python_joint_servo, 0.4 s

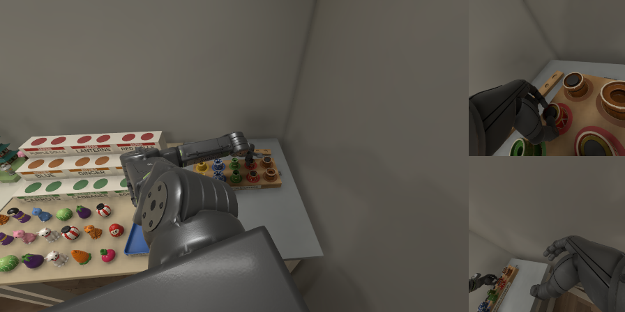R joints -4 50 -47 137 15 -18 111, 309 -3 148, -8 99 -14, 97 4 -25, 55, tips 12 6 104, 20 73 106, 6 73 105, -9 34 55, -18 32 50. L joints -44 54 34 107 32 -55 59, 346 579 57, 11 -4 -99, -62 -78 -4, 11, tips 14 -22 91, 15 -54 92, 5 -37 53, -8 -36 47, -18 -34 43. Torso joints 752. Base. Head 69 44. Camera 80 78 626, 26 67 -69, 93 -36 0
right.servo_j([-0.078, 0.880, -0.815, 2.383, 0.259, -0.311, 1.932])
right.gripper.move(0.055)
right.move_thumb(0.012, 0.006, 0.104)
right.move_index(0.020, 0.073, 0.106)
right.move_middle(0.006, 0.073, 0.105)
right.move_ring(-0.009, 0.034, 0.055)
right.move_little(-0.018, 0.032, 0.050)
left.servo_j([-0.762, 0.935, 0.597, 1.868, 0.551, -0.953, 1.036])
left.gripper.move(0.011)
left.move_thumb(0.014, -0.022, 0.091)
left.move_index(0.015, -0.054, 0.092)
left.move_middle(0.005, -0.037, 0.053)
left.move_ring(-0.008, -0.036, 0.047)
left.move_little(-0.018, -0.034, 0.043)
torso.move(0.752)
base.move(0.000, 0.000, 0.000)
head.move(1.207, 0.765)

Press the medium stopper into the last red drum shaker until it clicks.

right.move_thumb(0.012, 0.005, 0.104)
right.move_middle(0.005, 0.072, 0.105)
left.servo_j([-0.735, 1.020, 0.562, 1.835, 0.576, -1.021, 1.045])
left.gripper.move(0.016)
left.move_thumb(0.014, -0.019, 0.091)
left.move_index(0.014, -0.060, 0.092)
left.move_middle(0.005, -0.037, 0.061)
left.move_ring(-0.008, -0.034, 0.054)
left.move_little(-0.017, -0.033, 0.047)
